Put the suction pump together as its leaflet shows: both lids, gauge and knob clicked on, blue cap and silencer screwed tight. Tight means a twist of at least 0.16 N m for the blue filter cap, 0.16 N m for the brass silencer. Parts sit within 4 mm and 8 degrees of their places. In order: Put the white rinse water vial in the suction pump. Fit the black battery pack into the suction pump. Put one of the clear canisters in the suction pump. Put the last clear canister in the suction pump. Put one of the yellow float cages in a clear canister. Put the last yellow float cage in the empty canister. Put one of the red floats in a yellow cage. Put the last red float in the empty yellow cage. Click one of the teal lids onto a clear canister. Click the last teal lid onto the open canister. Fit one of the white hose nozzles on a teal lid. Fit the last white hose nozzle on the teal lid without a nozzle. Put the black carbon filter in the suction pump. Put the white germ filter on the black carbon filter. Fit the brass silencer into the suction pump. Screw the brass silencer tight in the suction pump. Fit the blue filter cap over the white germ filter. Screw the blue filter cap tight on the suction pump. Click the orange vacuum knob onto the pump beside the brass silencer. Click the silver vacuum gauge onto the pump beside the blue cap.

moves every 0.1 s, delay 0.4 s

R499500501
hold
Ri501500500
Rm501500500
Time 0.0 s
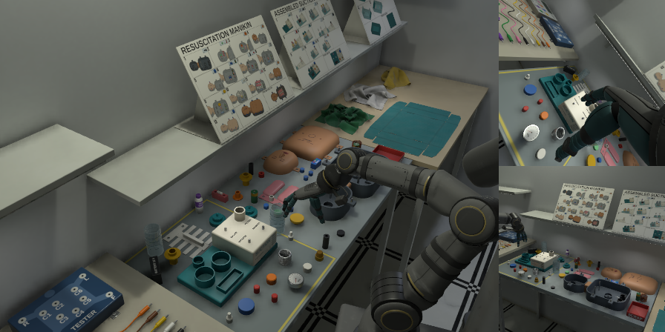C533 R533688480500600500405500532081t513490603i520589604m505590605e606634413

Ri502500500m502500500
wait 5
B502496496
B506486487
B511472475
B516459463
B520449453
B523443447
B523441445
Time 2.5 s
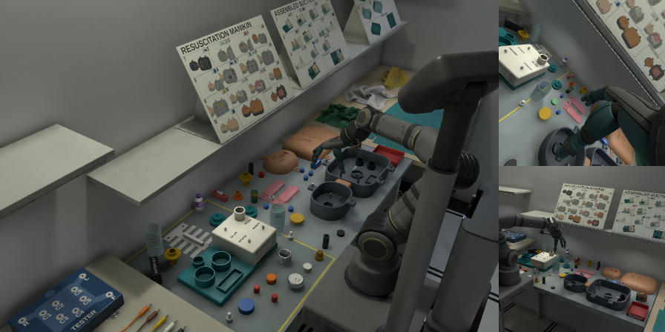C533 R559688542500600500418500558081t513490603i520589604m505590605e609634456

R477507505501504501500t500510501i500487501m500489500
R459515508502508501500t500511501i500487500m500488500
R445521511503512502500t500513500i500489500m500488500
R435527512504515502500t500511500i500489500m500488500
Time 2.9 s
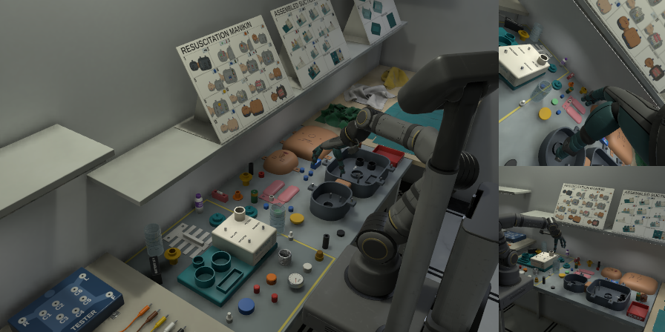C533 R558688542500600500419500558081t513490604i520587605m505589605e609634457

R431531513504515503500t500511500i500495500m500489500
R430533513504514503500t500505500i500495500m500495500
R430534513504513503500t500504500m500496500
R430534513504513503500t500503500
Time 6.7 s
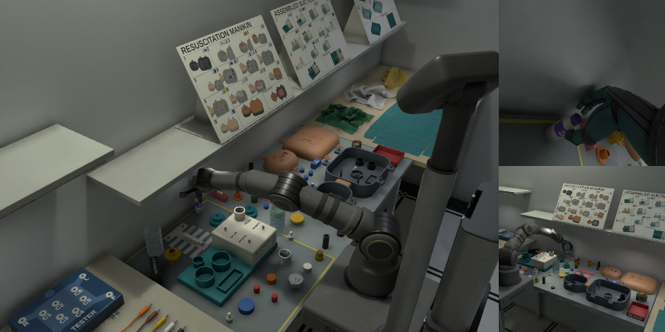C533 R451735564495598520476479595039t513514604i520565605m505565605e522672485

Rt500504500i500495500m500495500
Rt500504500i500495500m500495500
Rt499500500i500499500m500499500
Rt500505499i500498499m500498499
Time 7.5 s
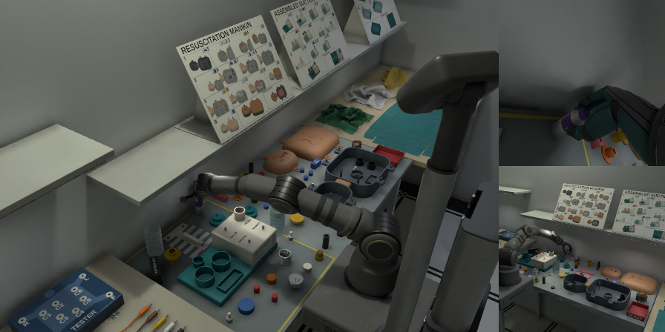C533 R451738564495598520476479595024t513520605i520558605m505556606e521673485

R503479477500484500500
R505480466500479500500m500494498
R506482455500477500500
R506484447500476500500
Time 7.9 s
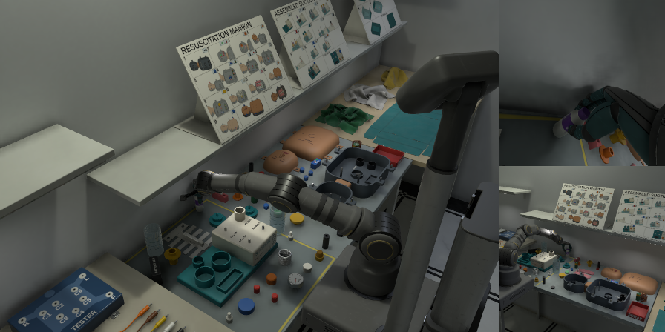C533 R451734563495598520473479594022t513522604i520557605m505555605e522669483

R507486442500475500500
R506487438499475500500
R507487436499475500500
R506487435499476500500
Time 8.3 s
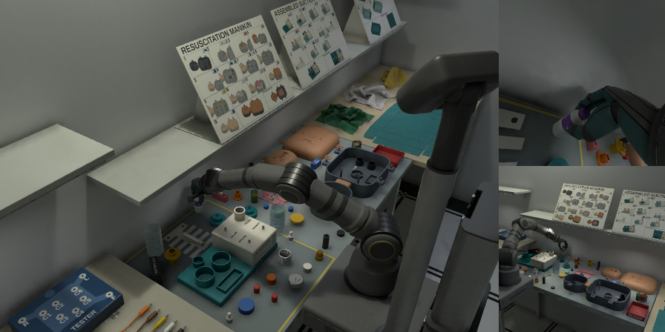C533 R453728551490598519452479585022t513522604i520557605m505555605e528656476

R506488435499476500500
R506489436500476499500
R506490439500475499500
R505492441500475500500
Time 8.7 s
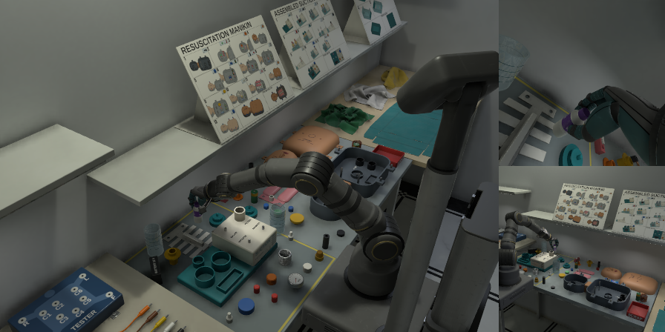C533 R454724531485598515431478569022t513522604i520557605m505555605e537644469

R505494446499475500500
R505497451499475500500
R504501459499477500500t502514496
R503504469500480500500
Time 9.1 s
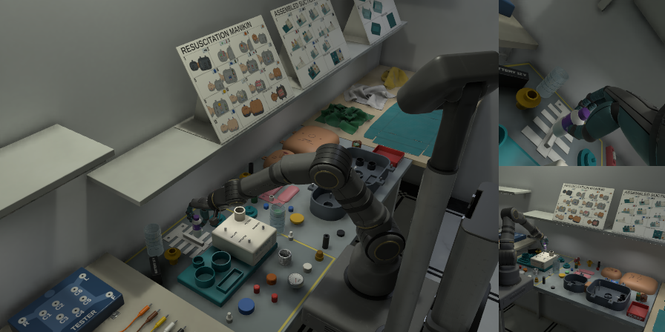C533 R456721511482598511415479548022t513522604i520557605m505555605e546637466

R502509479500486500500
R501514488
R500514494499496500500
hold
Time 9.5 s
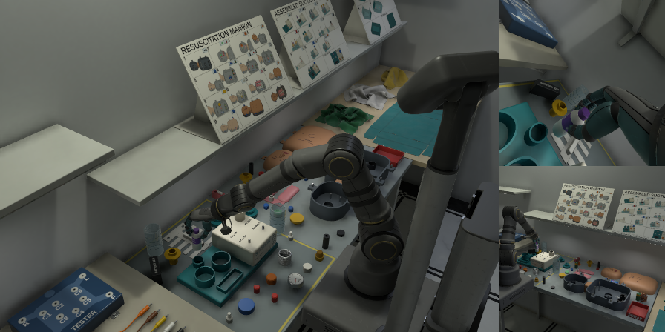C533 R457721497480598506406479525021t513522604i520557605m505555605e552634471

R500504500
hold
hold
R501502500498500497500
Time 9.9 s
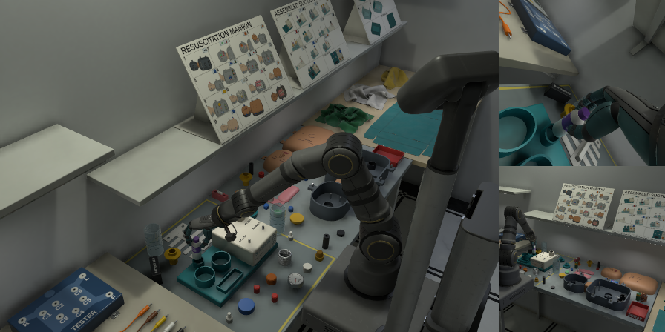C533 R457725493479598504404479518021t513522604i520557605m505555605e551635472

R502502501497500496500
R501504502
R501506502
R500512501499500499500
R500516500t501511498i499495499m500496499
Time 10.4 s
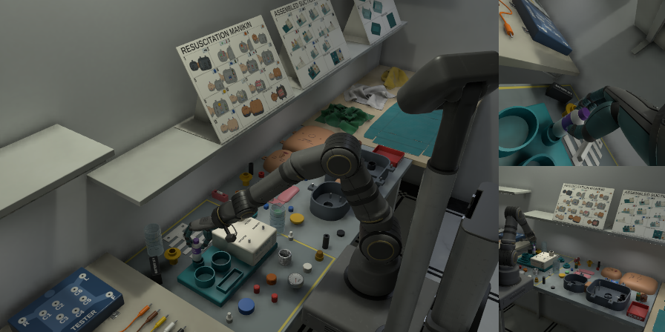C533 R457726493481598503404480518021t513522604i520557605m505555605e551635475

R500516501t500504500i500498500m500499500
R500512501t500499500i500501500m500501500
Rt500499500i500501500m500501500
Rt500498500i500502500m500502500
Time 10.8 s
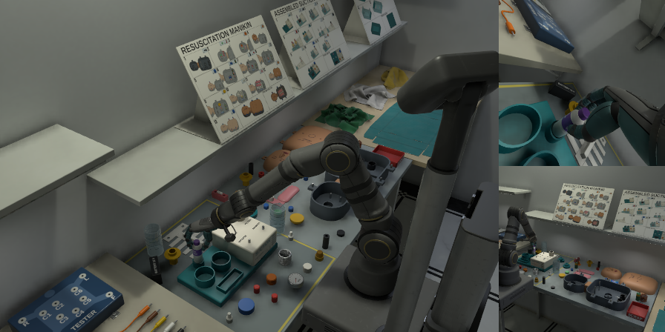C533 R458728493483599501403483519021t513522604i520557605m505555605e549636476

Rt500498500i500502500m500502500
Rt500495500i500505500m500507500
Rt500494500i500506500m500508500
hold
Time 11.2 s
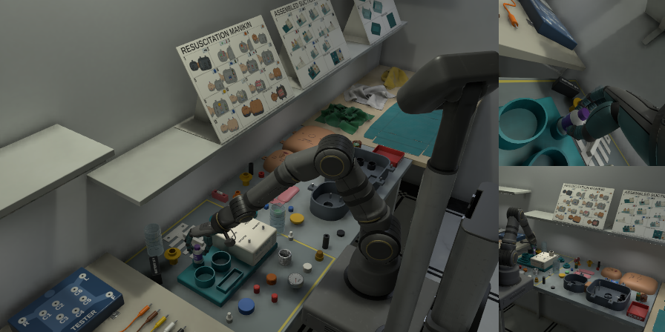C533 R457732493483599501403483519026t513520605i520559606m506557605e547637475

hold
hold
R501491500
R501481500t500501500i500499500m500499500
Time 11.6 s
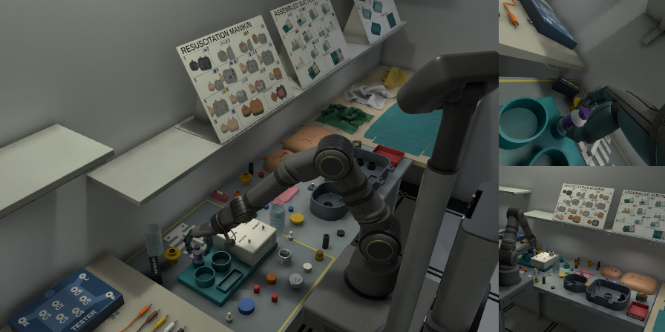C533 R458732493483599501403483519038t513514605i520564606m506565605e547637475

R500471500
R498467500501499499500
R490468497501495498500
R480473494501489496500
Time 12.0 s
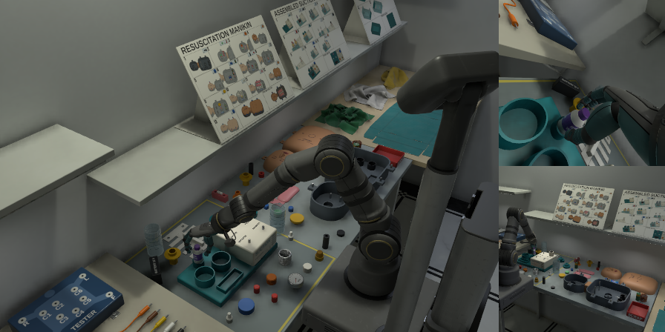C533 R458730493483599501403483519039t513513605i520565606m506566605e548637475

R466485490501483495500
R454499487500479494500
R446516487500476493500
R444531490500476493500
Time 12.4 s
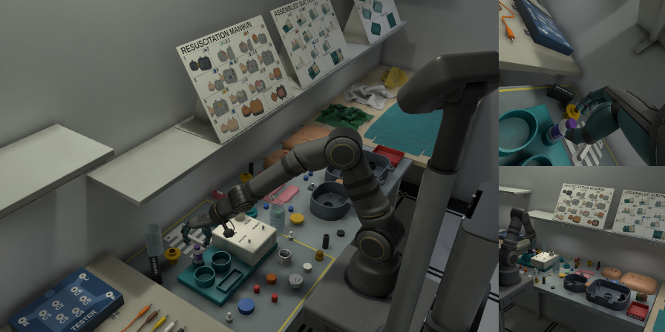C533 R455721492486599502402485515038t513514605i520564606m506565605e554636485

R446538494501476493500
R451540497501479493500
R462535499501484495500
R474527499
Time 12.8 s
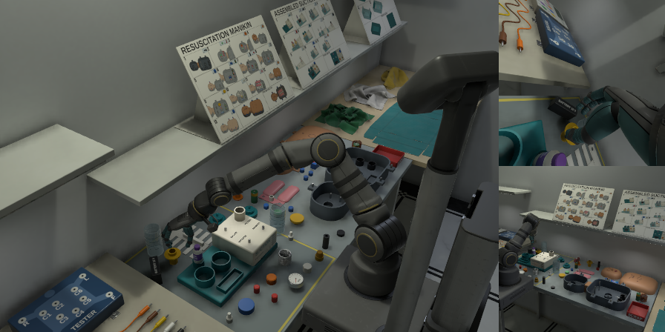C533 R440723488493600500401493491038t513514605i520564606m506565605e543653502

R486517499501495499500
hold
hold
R499500500
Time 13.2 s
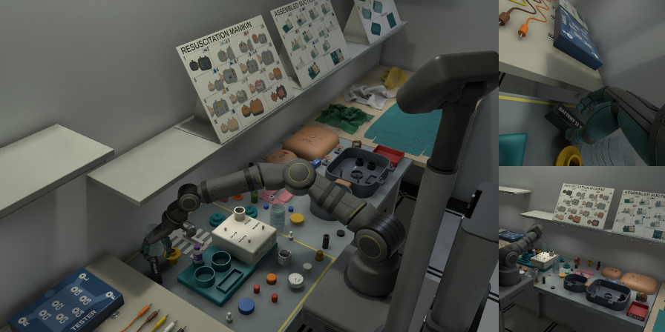C533 R426735488500600500404500471038t513514605i520564606m506565605e529675501

hold
hold
hold
R500504500
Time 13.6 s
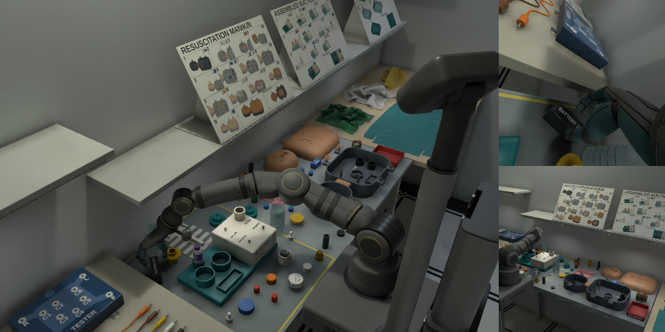C533 R425736488500600501405500470038t513514605i520564606m506565605e527678499

R500508499499500500500
R500513499
R500515499t500503500i500497500m500497500
R500513500t500505500i500494500m500495500
R501510501t500506500i500494500m500495500
R501505501t500505500i500494500m500495500
